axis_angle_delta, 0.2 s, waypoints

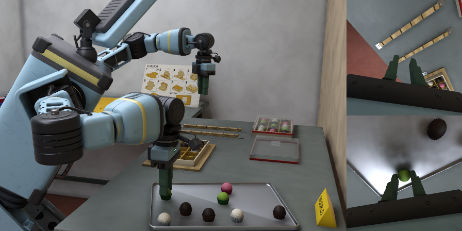R 349 -393 33, 0 0 -100, -41 -91 0, 28. L 590 305 172, 0 0 -100, 35 -94 0, 25. Base. Camera 221 -1430 458, 14 97 -22, 99 -14 1

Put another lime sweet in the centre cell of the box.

right rotation: 1.00 0.08 -0.03 0.1; gripper: 2.5
left rotation: 0.56 0.74 0.38 0.1
